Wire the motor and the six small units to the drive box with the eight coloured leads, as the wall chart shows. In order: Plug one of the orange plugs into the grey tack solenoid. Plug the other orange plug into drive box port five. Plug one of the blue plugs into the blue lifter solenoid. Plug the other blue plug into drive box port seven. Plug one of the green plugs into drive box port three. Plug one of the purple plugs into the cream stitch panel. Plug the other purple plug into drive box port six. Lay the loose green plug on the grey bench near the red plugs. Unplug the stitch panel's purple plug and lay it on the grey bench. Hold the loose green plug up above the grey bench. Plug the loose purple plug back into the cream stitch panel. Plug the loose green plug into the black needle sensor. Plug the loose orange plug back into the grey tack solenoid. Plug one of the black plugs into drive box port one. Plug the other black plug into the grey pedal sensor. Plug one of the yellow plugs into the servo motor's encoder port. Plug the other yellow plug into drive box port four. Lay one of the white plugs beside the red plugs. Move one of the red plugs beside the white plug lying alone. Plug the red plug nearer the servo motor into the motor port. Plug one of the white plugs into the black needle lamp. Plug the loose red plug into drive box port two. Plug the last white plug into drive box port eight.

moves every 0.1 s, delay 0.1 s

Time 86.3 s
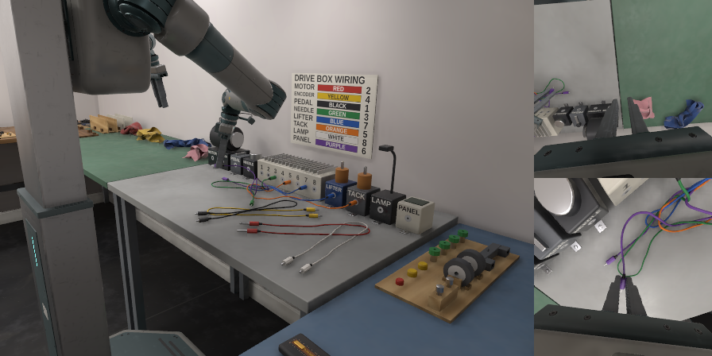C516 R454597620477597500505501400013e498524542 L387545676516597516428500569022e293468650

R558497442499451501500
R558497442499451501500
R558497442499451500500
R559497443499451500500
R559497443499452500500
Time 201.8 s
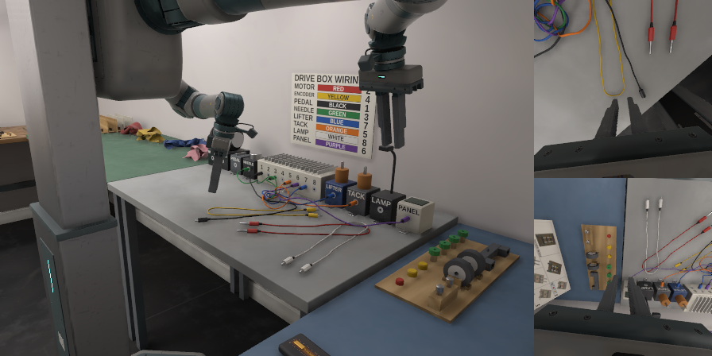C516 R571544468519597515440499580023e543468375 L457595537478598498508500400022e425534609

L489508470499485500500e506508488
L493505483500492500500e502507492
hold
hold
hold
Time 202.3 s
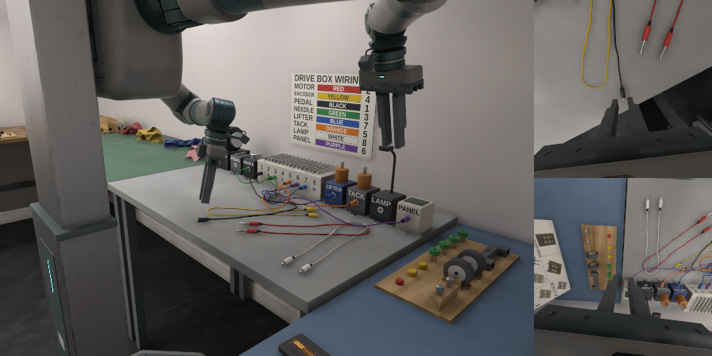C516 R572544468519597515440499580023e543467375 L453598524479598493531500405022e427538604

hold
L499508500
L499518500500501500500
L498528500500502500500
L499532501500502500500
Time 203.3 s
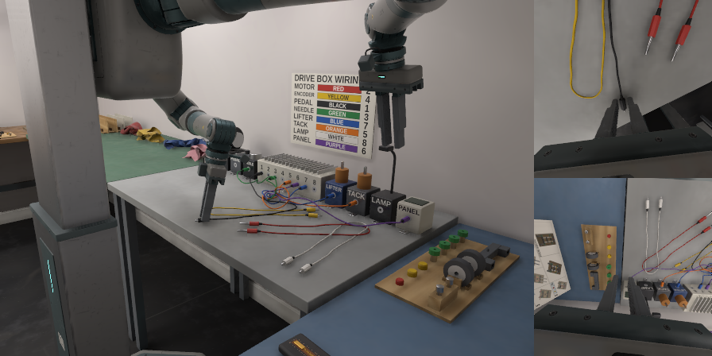C516 R571544468519597515440499580023e543467375 L453613524479597494530500404022e424542601

hold
L499501500
L499500500500500500478
hold
hold
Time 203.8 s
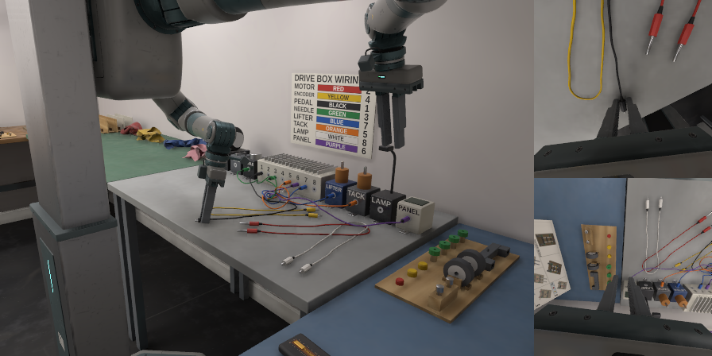C516 R571544468519597515440499580023e543467375 L452614524479597494530500404013e423543601

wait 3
L497489502
L495476506499501500500
L491462515499504500500
L485456525500510501500
L476464542500521501500
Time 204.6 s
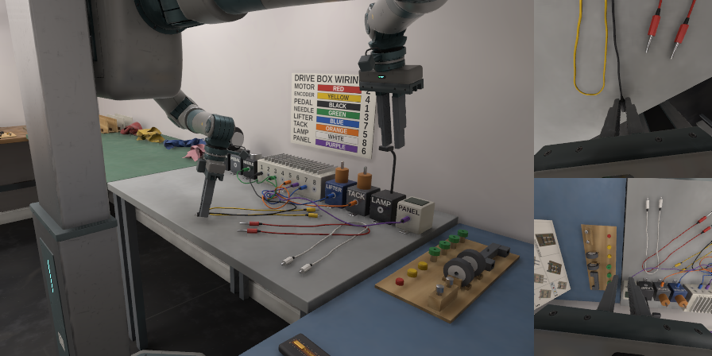C516 R572544468519597515440499580023e543467375 L451608526479597493528499404013e423540604

L468477555500532502500e486460541
L462489565500540502500e477457545
L460496569500543502500e471456544
L459498571501545501500
L460499572501545501500
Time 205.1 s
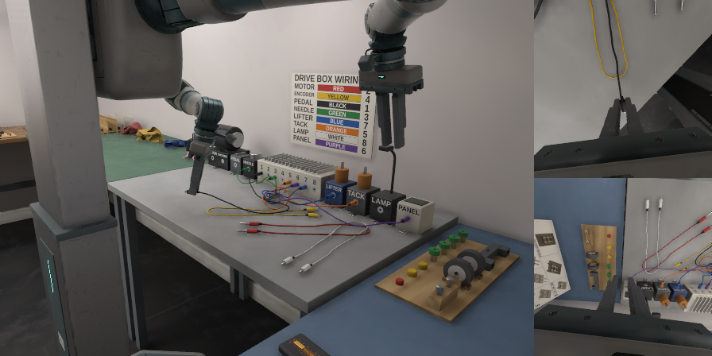C516 R571544468519597515440499580023e543468375 L439599547477597503486499401013e416525620

L462499572501546500500
L467499573501547500500e449451533
L475498576500549500500e449444530
L484496577500550501500
L496495579500551501500
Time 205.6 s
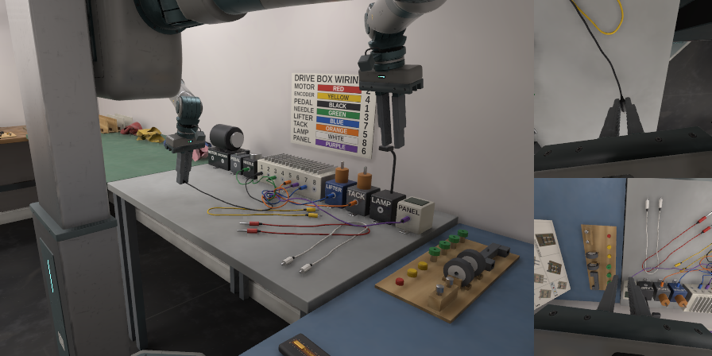C516 R571544468519597515440499580023e543468375 L424598581485597518423500436013e391501637

L507494578501550500500
L519493576501549500500e467449511
L528493573501548499500
L535492571501547499500e477464504
L537492569500545500500e482471502
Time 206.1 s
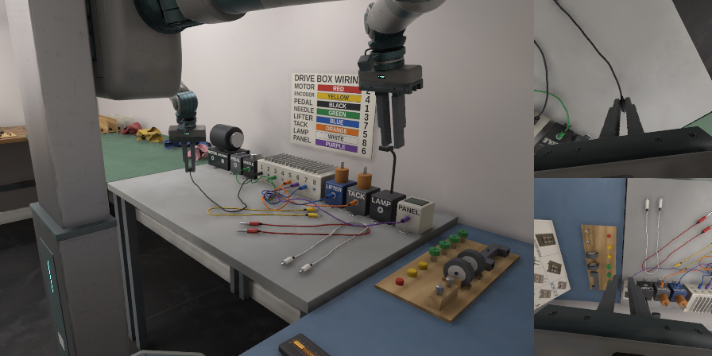C516 R571544468519597515440499580023e543468375 L429597609499597524400500495013e379484642

L539491568500544500500e491471502
L540492568501544499500e503471502
L540497566501542499500e506481502
Re501500502 L540504563501539499500e517491501
L535516551501529499500e520510500
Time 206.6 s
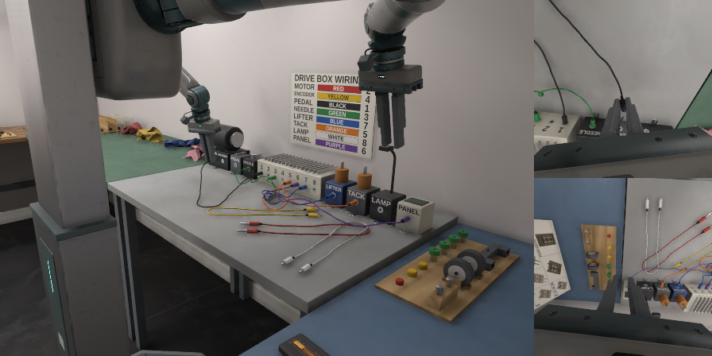C516 R571544468519597515440499580023e543468375 L444594637513597520416500555013e375472643

L529527537501518499500e521524499
L519532522e516534498
L511528512e507535497
L506517506e501525497
Le500514498
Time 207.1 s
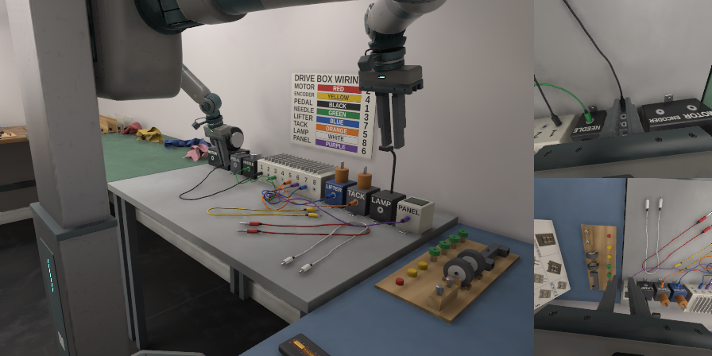C516 R571544468519597515440499580023e543468375 L456604653518597516433501575013e382479642

hold
hold
hold
hold
hold
L498499498
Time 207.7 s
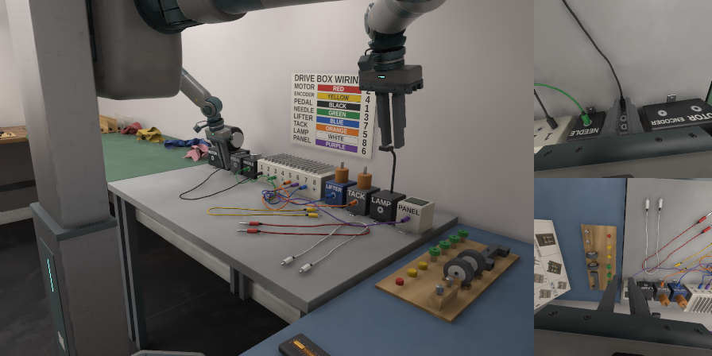C516 R571544468519597515440499580023e543468375 L457606654519597516433500575013e381483642

hold
hold
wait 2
L501499500
L504499500e502506499
L506498501e502507499
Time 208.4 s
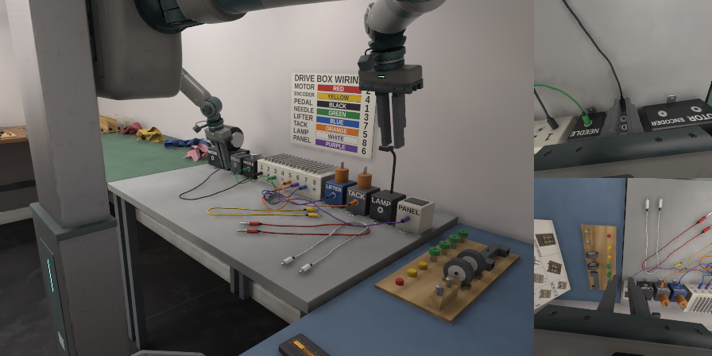C516 R571544468519597515440499580023e543467375 L456606653519597516433500575013e381483642

L506498501e502508499
L506498502e502506499
L505499503e504505499
L505499503e507501500
L504499504e507501500
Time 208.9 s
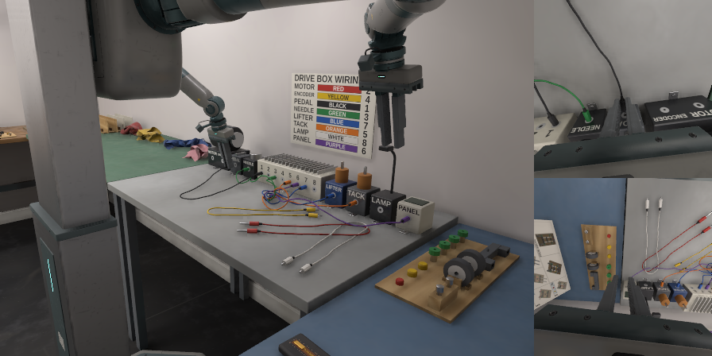C516 R571544468519597515440499580023e543467375 L459606654519597516433500575013e382485641

L504499504
L503499504
L505500504
L506500505
L507500505
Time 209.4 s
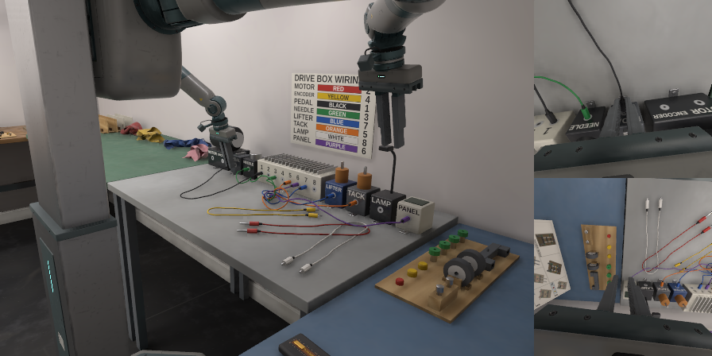C516 R571544468519597515440499580023e543468375 L461606655518597516433500575013e383485641

L508500506
L508500507
L509500508
L508500507
L500500500500500500500
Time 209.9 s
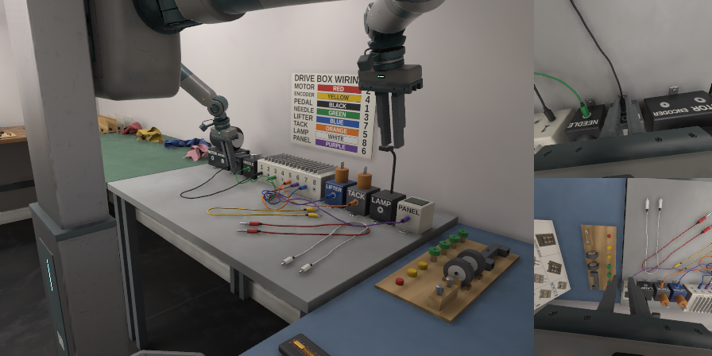C516 R571544468519597515440499580023e543468375 L462606657518597515433500574013e385485641

L500500500501500499500
hold
hold
hold
hold
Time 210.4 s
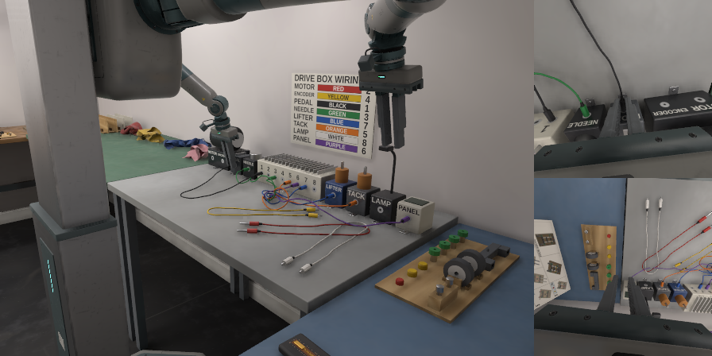C516 R571544468519597515440499580023e543468375 L462606657517597516433500574013e385485641

hold
L501500500500500498510
hold
hold
hold
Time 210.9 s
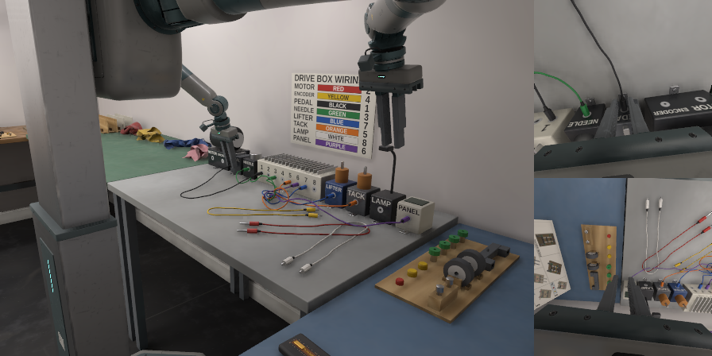C516 R571544468519597515440499580023e543468375 L462606657519597516433501574023e385485641

L497497498
L492490493
L488481487501501500500
L486471475501502500500
L490466462500505500500
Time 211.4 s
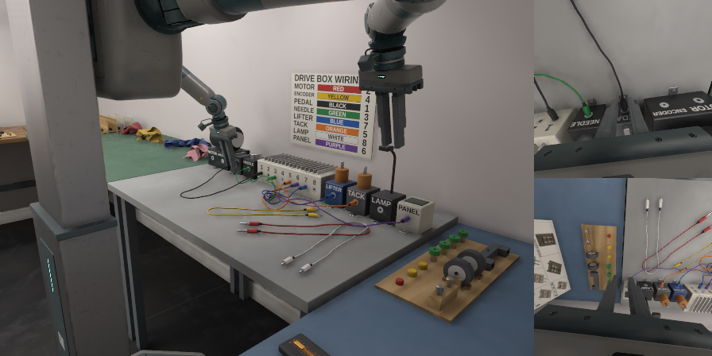C516 R571544468519597515440499580023e543468375 L461604655519597516433501575023e382484642

L506472448500509500500
L523483438500513501500e523496501
L538492432500515501500e543502500
L544497431499516501500e553504498
L546499430499517501500
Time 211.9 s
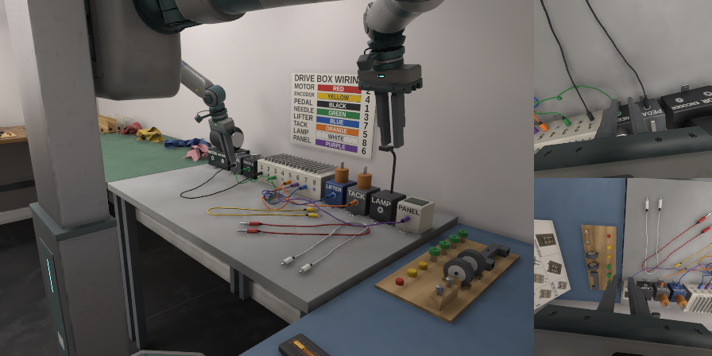C516 R571544468519597515440499580023e543468375 L467594632521597514445500584023e387481642

L545499430499517501500
L545499430500517500500
L545498431500517500500
L546498431500517500500e566507481
L547499431500517500500e568508476
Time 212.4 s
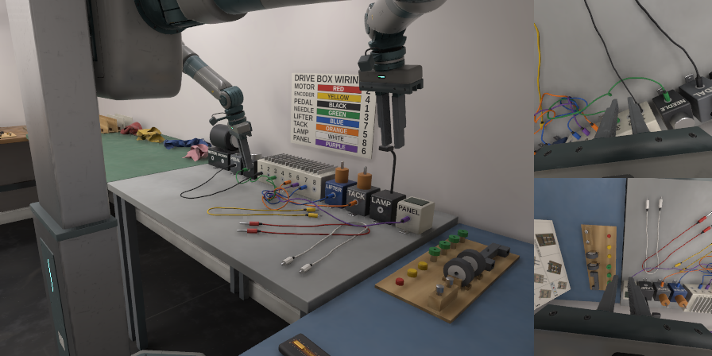C516 R571544468519597515440499580023e543468375 L484594607522597509465500594023e407484639

L546499431500517500500e566507473
L546499431500517500500e565506469
L545499431500517499500
L545499431500517499500
L545498430499517500500
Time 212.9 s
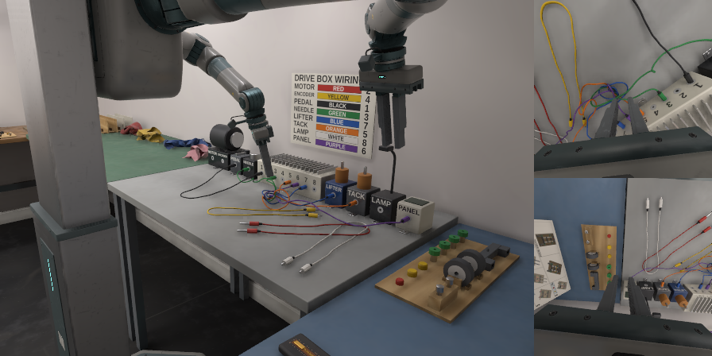C516 R572544468519597515440499580023e543468375 L504594578523597504488499599023e435487628

L546498431499517500500
L546500431500516500500
L545502432500515499500
L540506439500512499500
L534509449500509499500
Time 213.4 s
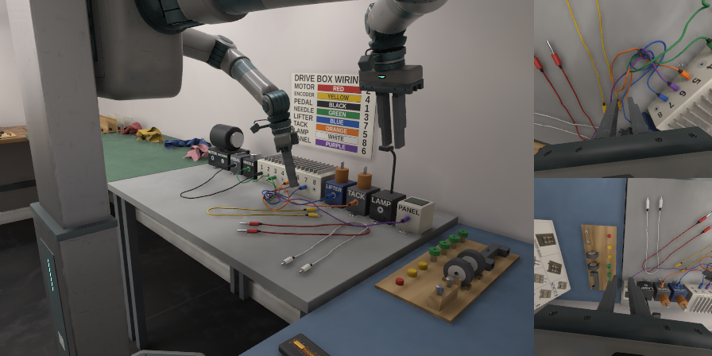C516 R572544468519597515440499580023e543468375 L524594550523597498512499599023e458490609

L524509462500506499500
L516507474500504499500
L508504486
hold
L500500498
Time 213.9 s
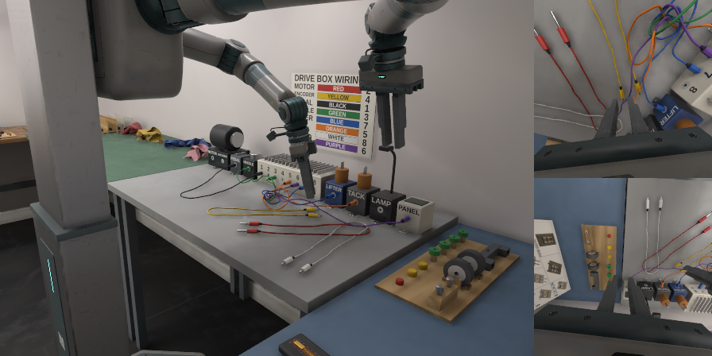C516 R572544468519597515440499580023e543467375 L535598534523597496521499598023e469494594

hold
hold
L494504499
L489509498500499500500
L485516498
L485520498
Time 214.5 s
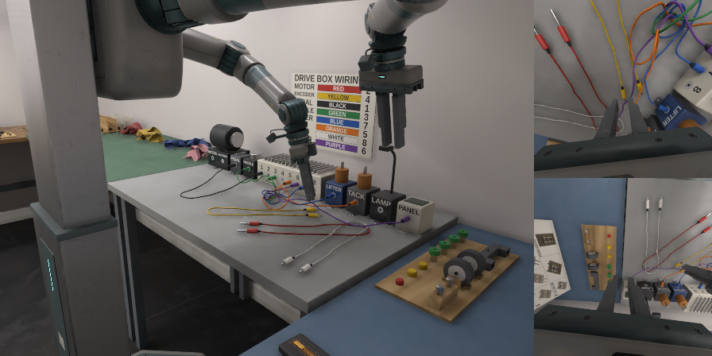C516 R572544468519597515440499580023e543468375 L533600534523597496521499598023e468496594

L489523499
L495525500
L504521503
L510516504
L513512504
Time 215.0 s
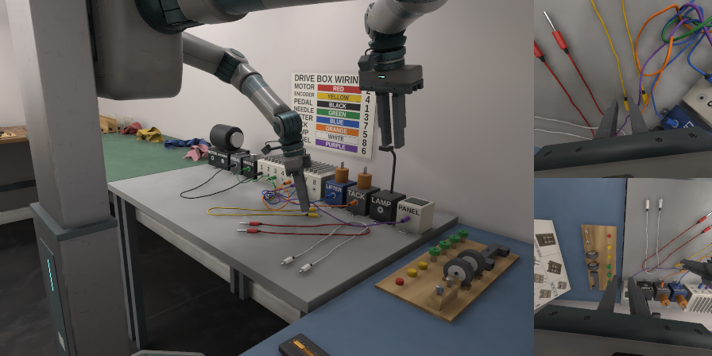C516 R571544468519597515440499580023e543468375 L531609533523597496520499598023e467502593

L512510501
L508508499
L505506499
L502503500
hold
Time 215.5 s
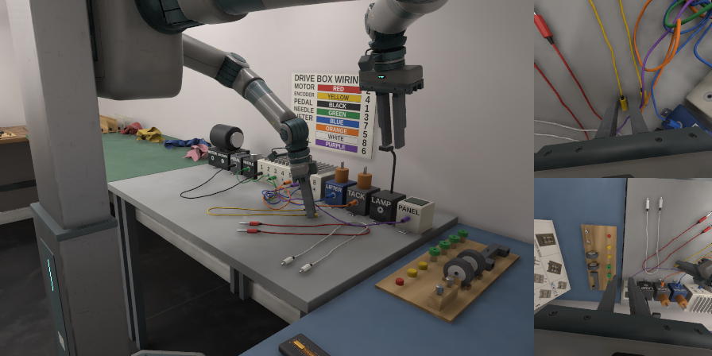C516 R572544468519597515440499580023e543468375 L535613534523597496520499598023e468505589

hold
hold
L499499500499499500477
hold
hold
L499499500500500500500
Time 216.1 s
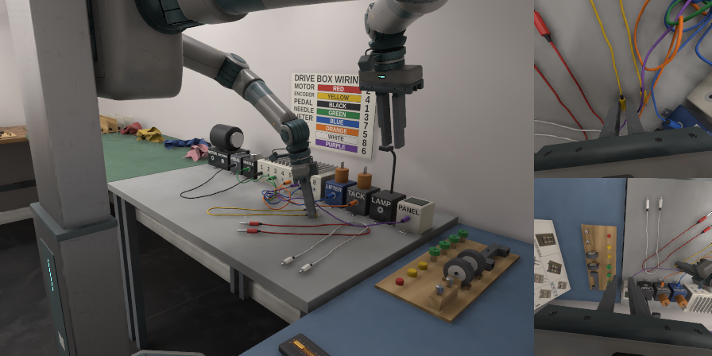C516 R571544468519597515440499580023e543467375 L536614534523597496520500598013e468505589

hold
hold
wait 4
L487495502500500499500
L475490503
L459480505
